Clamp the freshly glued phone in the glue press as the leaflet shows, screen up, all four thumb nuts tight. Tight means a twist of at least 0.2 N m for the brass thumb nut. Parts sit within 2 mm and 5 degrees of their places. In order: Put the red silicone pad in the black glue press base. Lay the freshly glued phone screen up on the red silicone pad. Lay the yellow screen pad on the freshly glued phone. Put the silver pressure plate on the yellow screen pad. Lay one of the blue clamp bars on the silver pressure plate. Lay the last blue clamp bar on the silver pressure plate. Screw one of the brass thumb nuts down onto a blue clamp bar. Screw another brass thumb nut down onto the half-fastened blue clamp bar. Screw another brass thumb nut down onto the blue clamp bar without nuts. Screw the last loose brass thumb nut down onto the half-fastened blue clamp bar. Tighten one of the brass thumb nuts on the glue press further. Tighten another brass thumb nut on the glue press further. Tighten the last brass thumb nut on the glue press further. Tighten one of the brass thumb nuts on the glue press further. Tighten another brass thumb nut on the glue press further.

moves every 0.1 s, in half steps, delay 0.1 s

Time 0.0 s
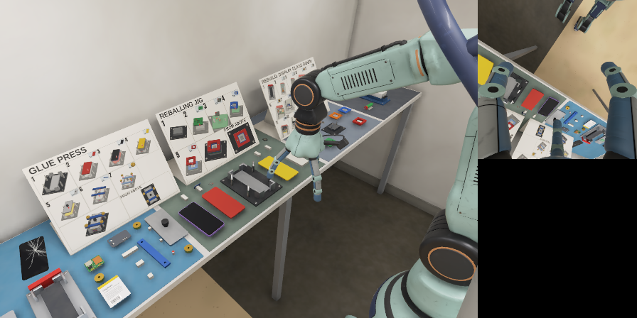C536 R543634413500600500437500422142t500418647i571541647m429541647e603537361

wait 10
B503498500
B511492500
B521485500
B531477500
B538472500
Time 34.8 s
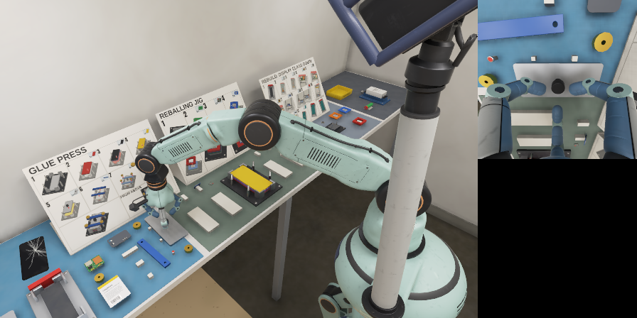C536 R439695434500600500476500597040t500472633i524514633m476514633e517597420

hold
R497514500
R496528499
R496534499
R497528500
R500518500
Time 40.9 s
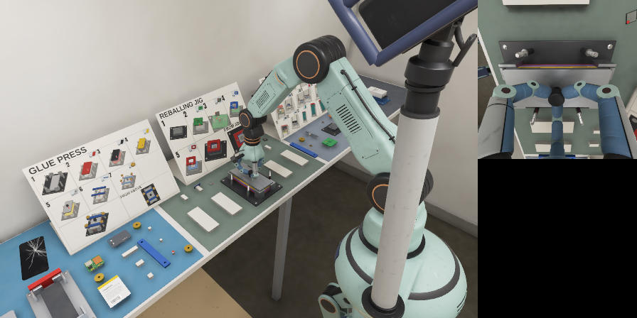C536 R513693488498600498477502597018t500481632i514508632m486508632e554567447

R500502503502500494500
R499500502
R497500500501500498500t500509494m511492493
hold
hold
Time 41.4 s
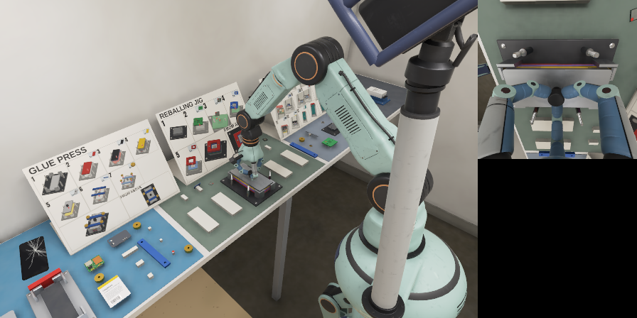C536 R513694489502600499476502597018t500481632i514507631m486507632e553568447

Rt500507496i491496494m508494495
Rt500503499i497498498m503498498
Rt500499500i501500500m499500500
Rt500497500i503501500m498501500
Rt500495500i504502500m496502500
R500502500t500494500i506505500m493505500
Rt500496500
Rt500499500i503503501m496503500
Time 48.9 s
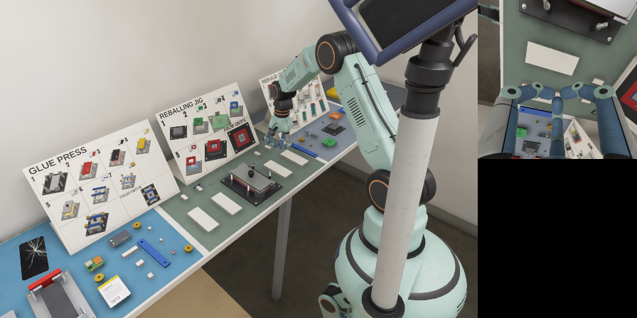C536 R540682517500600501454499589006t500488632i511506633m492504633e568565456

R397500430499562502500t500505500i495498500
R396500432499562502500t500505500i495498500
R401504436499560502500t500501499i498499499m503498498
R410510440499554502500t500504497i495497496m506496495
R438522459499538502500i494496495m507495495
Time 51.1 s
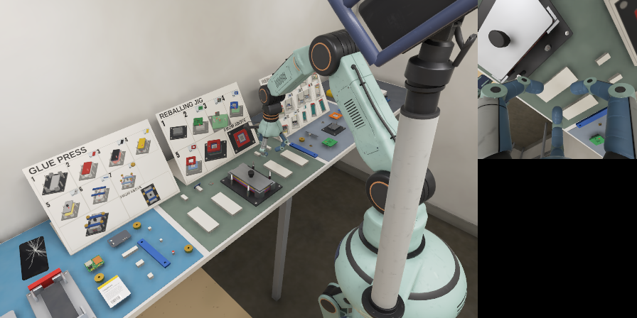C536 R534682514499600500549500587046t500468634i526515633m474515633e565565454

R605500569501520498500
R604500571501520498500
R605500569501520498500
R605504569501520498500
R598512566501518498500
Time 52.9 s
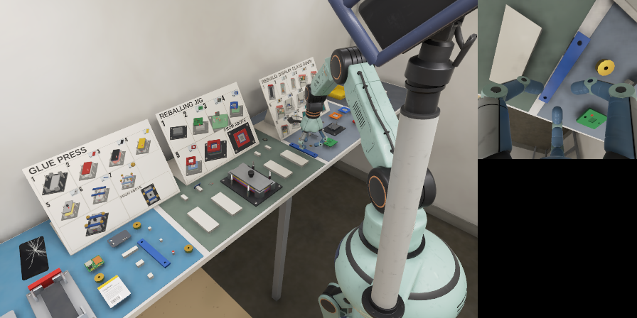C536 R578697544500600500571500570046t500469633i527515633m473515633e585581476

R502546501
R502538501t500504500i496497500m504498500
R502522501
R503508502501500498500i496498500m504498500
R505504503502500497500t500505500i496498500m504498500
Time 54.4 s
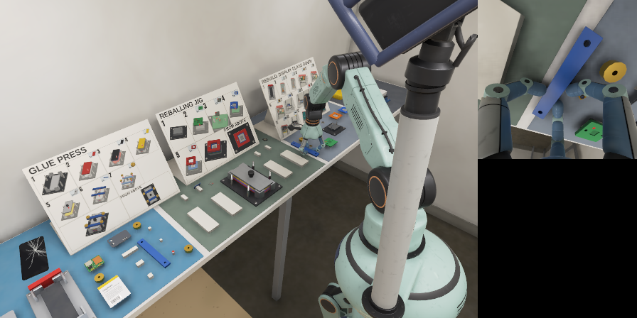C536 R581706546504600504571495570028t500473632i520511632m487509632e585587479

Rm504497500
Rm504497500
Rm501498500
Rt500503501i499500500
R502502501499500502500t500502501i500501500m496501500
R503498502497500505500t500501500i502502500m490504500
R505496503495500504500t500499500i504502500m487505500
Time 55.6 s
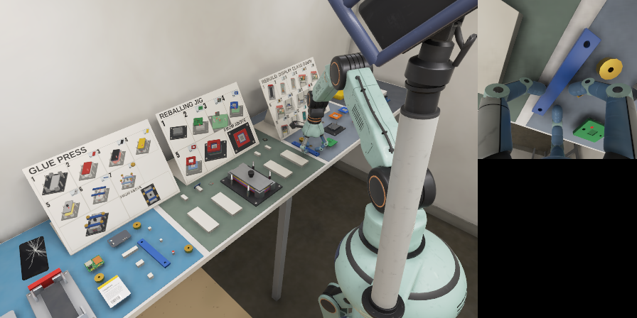C536 R581705547500600500571500570039t500472633i524513632m476514633e587588480

R497506498500504500500
R495510497500506500500t500507500i496498500m504498500
hold
Rm504498500
Rt500498500i501500501m504498501
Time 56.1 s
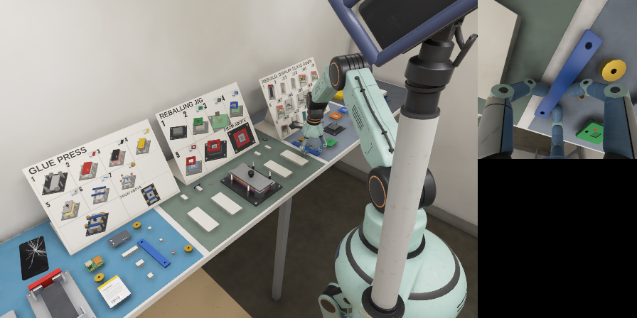C536 R581706546500600500573500568032t500477633i521512632m479513632e586588480

Rm504497500
Rm504497500
Rm504497500
Rt500502499i499499500m500499500
Rt500505498i496497498m502498498
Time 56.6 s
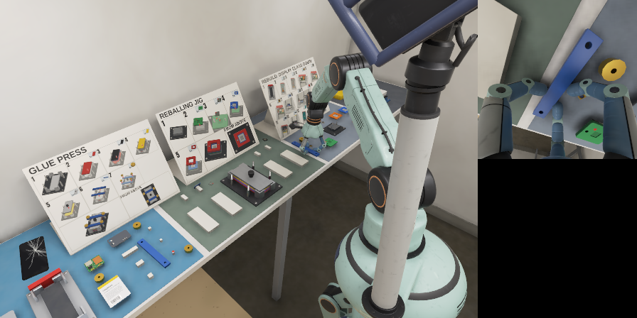C536 R581706546500600500573500568030t500474633i521512632m483510632e586588480

Ri495497498
Rm503498498
Rm503497499
hold
Rt500504498i499498499m502497499
Rm501497499
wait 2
R500494500
R500488500i500497500m501496499
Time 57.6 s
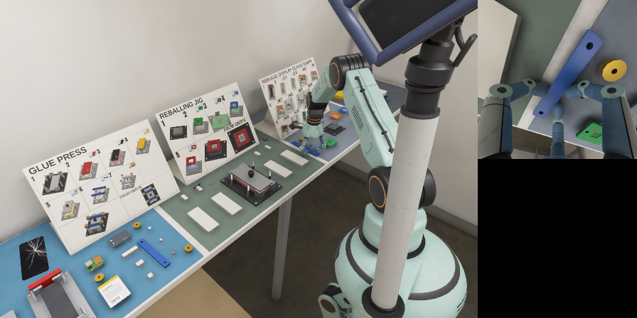C536 R581706546500600500573500568026t500476632i517511631m485510632e586588480

R500484500
R500484500
R500484500
R500486500
R500492500
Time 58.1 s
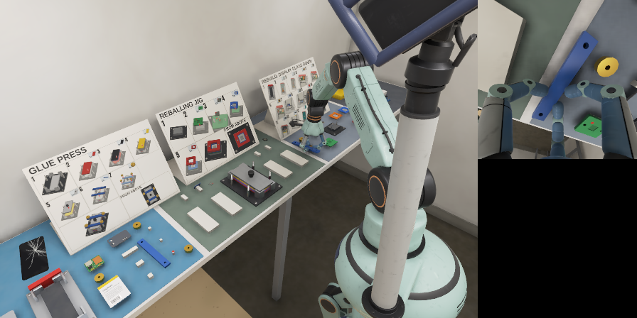C536 R581702546500600500573500568026t500476632i518511632m485510632e587586479

hold
hold
R506500495
R514500488
R515502486
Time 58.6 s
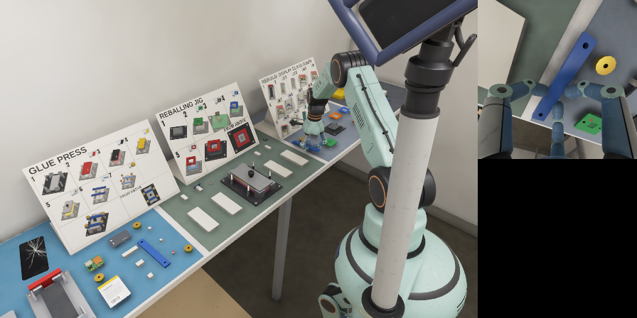C536 R581702546500600500573500568026t500476632i518511632m485510632e587585478

R514506488
R510510492
R505514496
R501516498
R500516500i498498498m502498498
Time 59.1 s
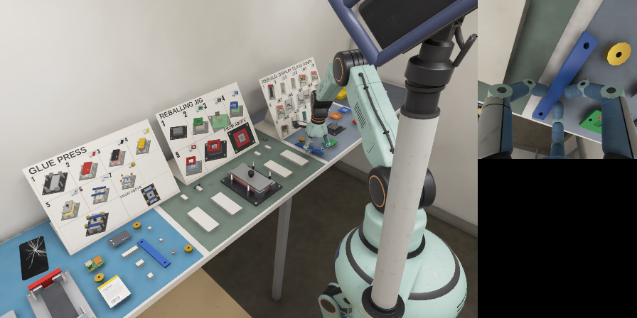C536 R584704543500600500573500568026t500476632i518511632m485510632e588584478

R500512500t500502499i500500499m499499499
Rt500498500i504502501m494502501
Rt500496500i507503502m491504502
Ri507503502m491504502
Rt500497500m494503501
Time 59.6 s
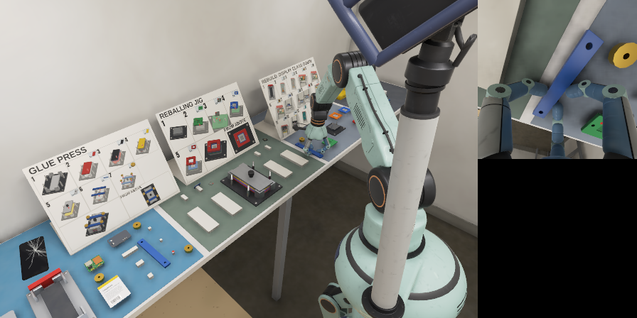C536 R584706543500600500573500568032t500474632i520512632m481511632e588585479

Ri503502501m496502501
Rt500500501i502501501m497501501
Ri502501501
Rt500501500
R499500502
R495498507
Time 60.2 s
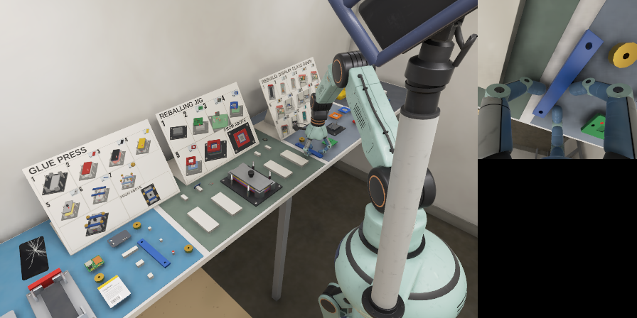C536 R584706543500600500573500568040t500472633i524514633m475514633e588585479

R489498512
R484498516i500499500m501500500
R486498517
R491500509i499499500
hold
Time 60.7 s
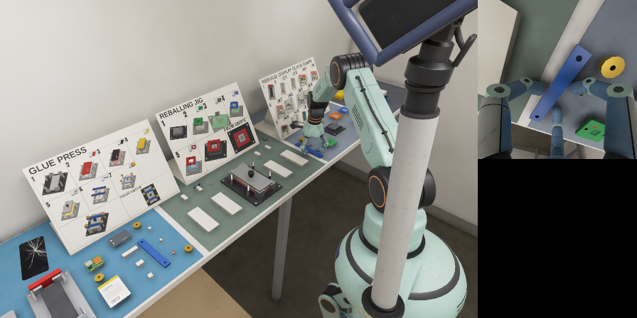C536 R581705546500600500573500568041t500472633i525514633m475514633e587587480

hold
hold
R497506500500504500500
R496510499t500505500i495498500m505497500
R497508498500502500500
hold
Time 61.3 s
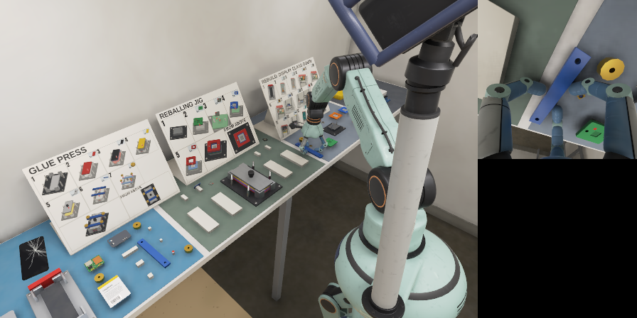C536 R581706547500600501574500567038t500473633i523513632m476514632e586588480

Rt500498500m504498501
Ri501500501m504498501
Rm501499501
Rt500502499i498498499m501499499
Rt500505498i495497498m502498498
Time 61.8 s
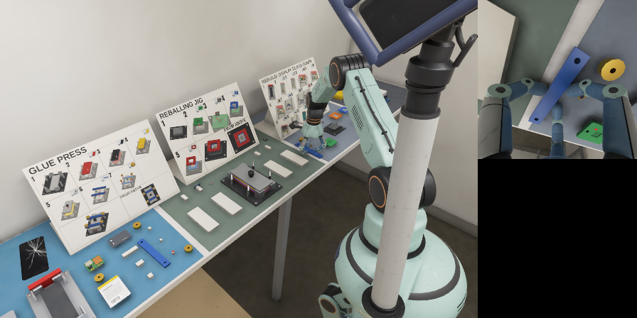C536 R581706546500600501575499567031t500474633i520512632m482511632e586588480

hold
Rm503498499
Rt500504499
Ri499498500
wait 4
R500486500i499497500m501497500
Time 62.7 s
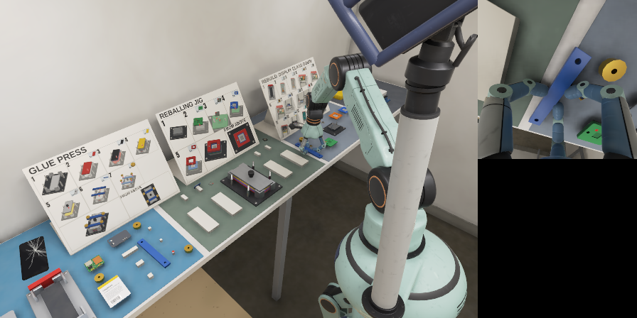C536 R581706546500600501575500567026t500476632i516511631m484511631e586588480

R500466500
R500440500
R498418496500498500500
R481406482500486500500
R462412461498472499500
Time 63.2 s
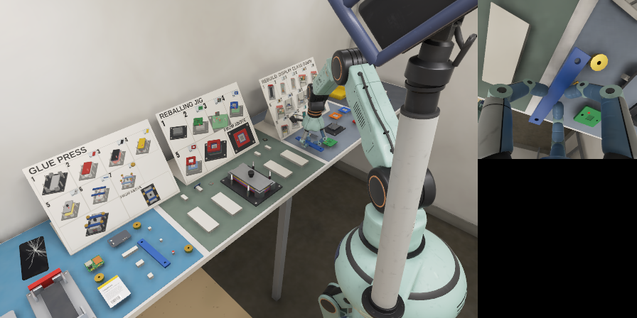C536 R580694546500600501574500567026t500476633i516511632m484511632e587581476

R437444436498456499500
R420478419497442500500
R414496413497436500500
R413500412500434500500
R414500410500434500500t500504498i500497499m500496499
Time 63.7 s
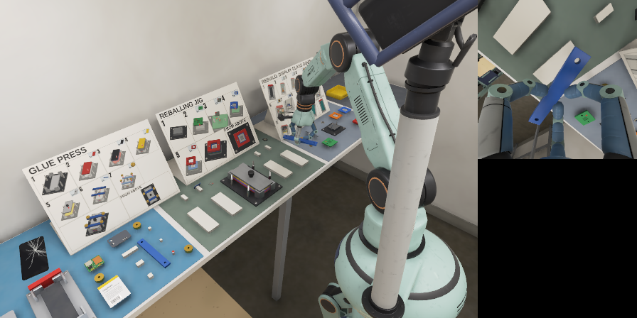C536 R563682528500600500539500592026t500476633i516511632m484511632e579566462

R414500410497436500500
R413500412497436500500
R413500412497436500500
R413500412499436502500
R414500410499436502500
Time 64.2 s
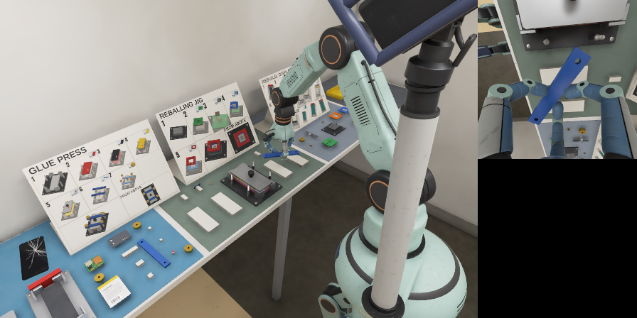C536 R540682503500600501478499598026t500476633i516511632m484510632e569559449

R419504417497440500500
R428510428497446500500
R449520447499462502500
R472528470499480502500
R490520490500492500500
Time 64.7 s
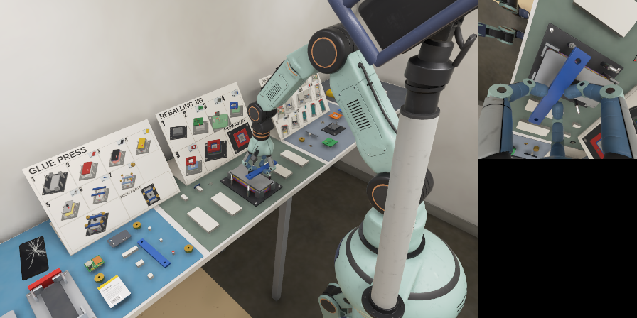C536 R521684482500600500433500574026t500476633i516511632m484510632e560558440

R498508499500498500500
R500500500
hold
hold
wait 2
R500504500
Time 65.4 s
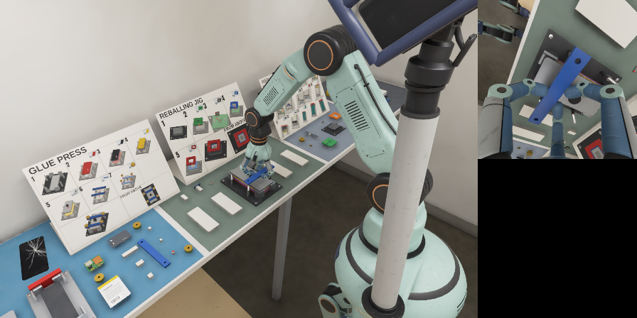C536 R519687481500600500430500571026t500476633i516511632m484510632e559559441

R500510500499498502500
R500514500
R502514501
R499512502
R499510502
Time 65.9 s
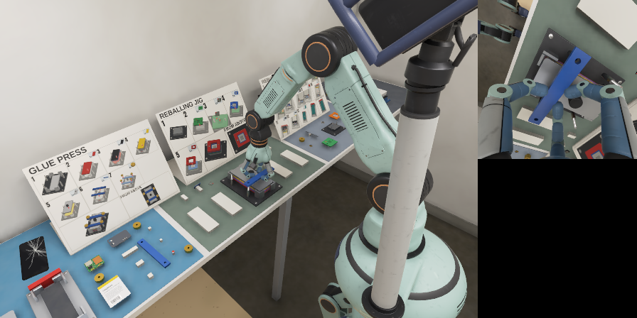C536 R519690481499600500429500571026t500476633i516511632m484510632e558560442

R498506499
R500504497
R501502498
R503502500
R502502501
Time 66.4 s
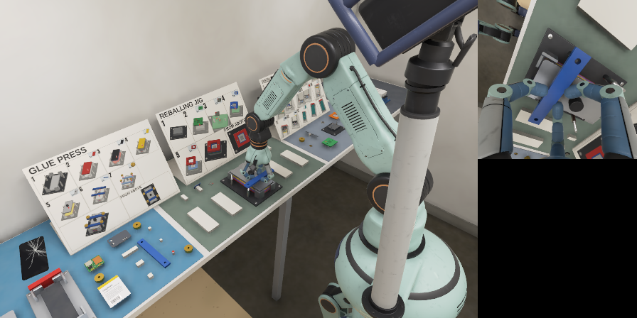C536 R519691481499600500429500571026t500476633i516511632m484510632e557561443

R500502503
R500504503
R500506500
hold
R498502499i501497499
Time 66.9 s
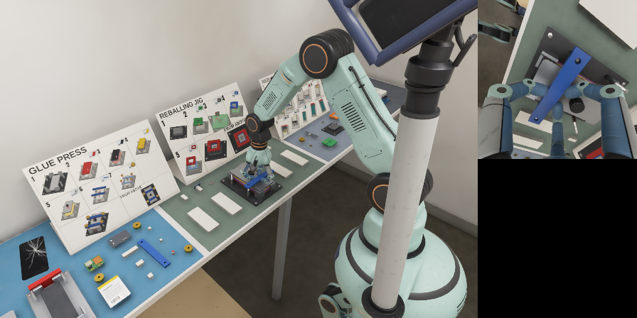C536 R519692481499600500429500571026t500476633i517511632m484510632e557562443

hold
hold
R500512500
R501520498
R500516500
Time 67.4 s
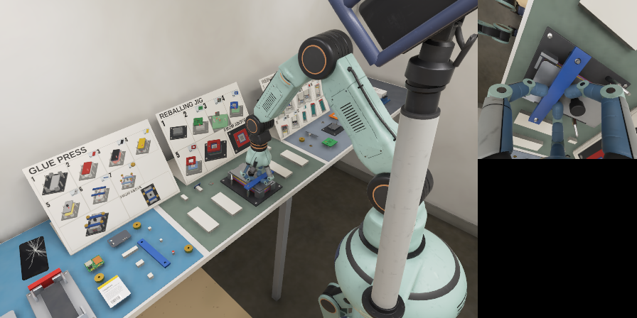C536 R519694481499600500429500571026t500476633i517510632m484510632e556562444

hold
hold
hold
Rt500502499i500499500m500498499
Rt500499500i501500500m499500500
Rt500497500i502501500m498501500
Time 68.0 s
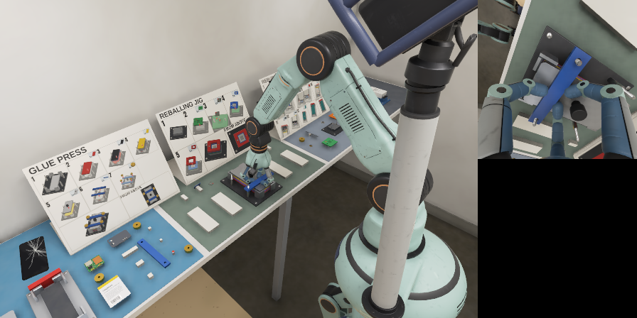C536 R519696481499600500429500571026t500476632i517511632m484510632e555564444

Rt500496500i504502500m496502500
Rt500495500i506503500m493504500
hold
Ri504501501m496502501
hold
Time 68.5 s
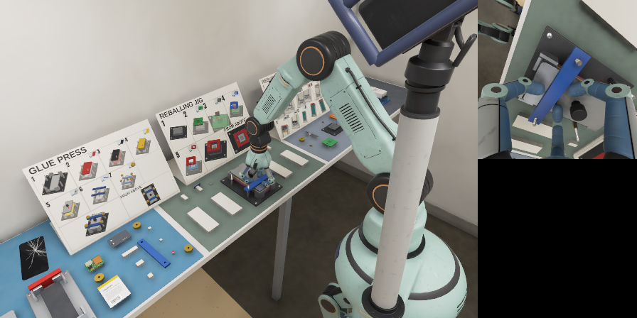C536 R519696481499600500429500571039t500470632i523514632m477514632e555564444

Rt500501501i501500501
Rt500499500i498499499m501498499
Rt500501500i495498498m504497498
Rt500503498i496498498m503498498
Rt500503500i502501501m498501501
hold
Rt500500501
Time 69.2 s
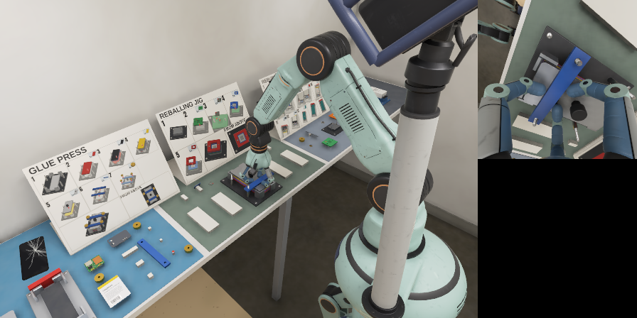C536 R519696481499600500429500571036t500473632i522513631m478513631e555564444

hold
Rm499501501
R500492500
R500468500
R492446494500490500500t500498500i502501500m498501500
R471436475500466500500
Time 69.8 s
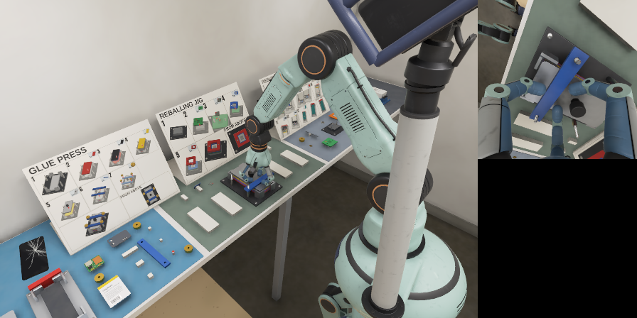C536 R519693481499600500429500571039t500472632i524514632m476514633e556562443

R448444456500438500500t500498500i502501500
R428470439500414500500
R416494429500398500500
R414502425500394500500
R412500424500392500500
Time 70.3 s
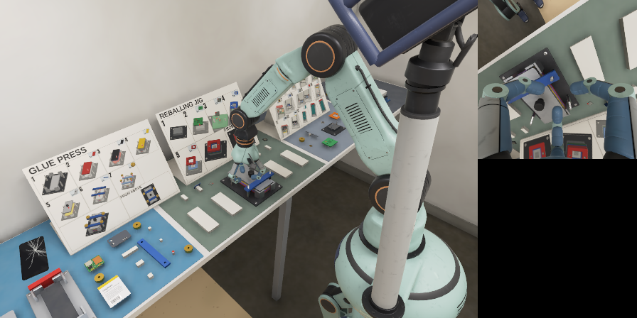C536 R504682468500600500401500515044t500470632i526515633m474515633e554558433

R414500425500392500500
R414502425498394499500
R414502425497392500500
R414500425499392502500
R415500423499392502500
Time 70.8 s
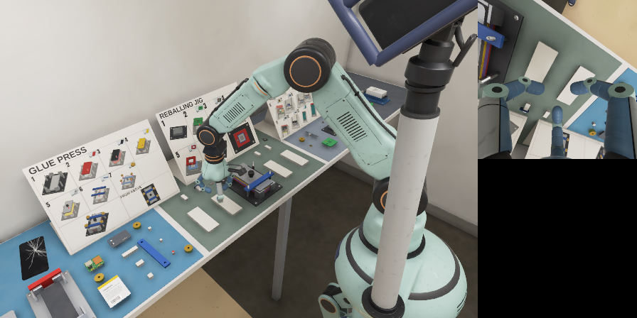C536 R481682447501600500435500424044t500470632i526515633m474515633e542563425

R414502425499394502500
R414502425499394502500
R414500425500392500500
R415500426500394500500
R414502425499394502500
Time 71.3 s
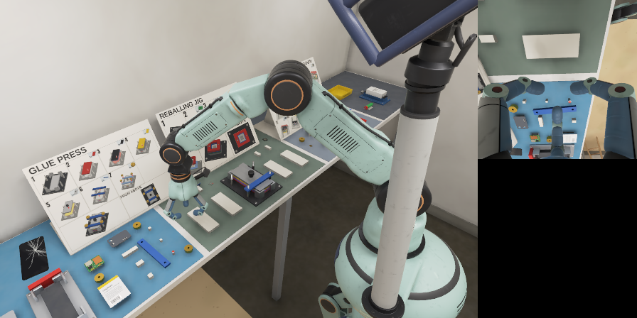C536 R458682426501600501531500405044t500470632i526515633m474515633e530573416

R415506426499394502500
R421520432499400502500
R437548446499422502500
R459566464499450502500
R480562483499476502500
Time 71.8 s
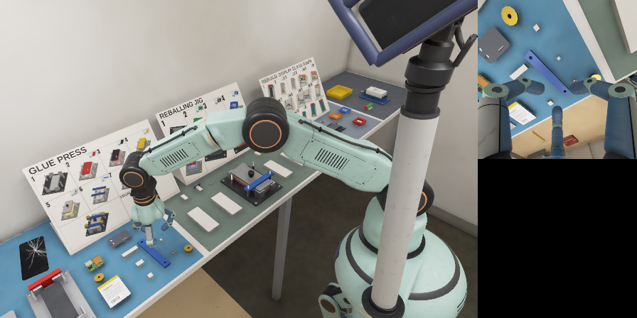C536 R437686407501600501594500467044t500470632i526515633m474515633e516591406

R494544498499494502500
R500522503
R502506501
hold
hold
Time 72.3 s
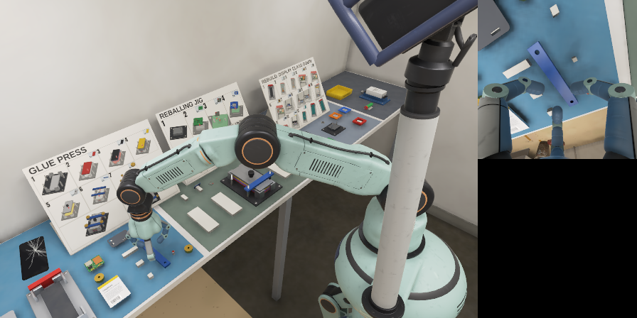C536 R434696405500600500597500477044t500470632i526515633m474515633e513599405

hold
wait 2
R500516500500498500500
R501532498500496500500
R501536498500496500500
R498532499
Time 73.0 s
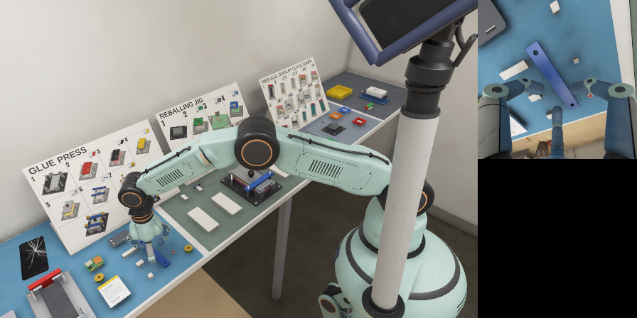C536 R434700405500600500598500479044t500470632i526515633m474515633e513601405

R500530500
R500524500
R500514500
hold
hold
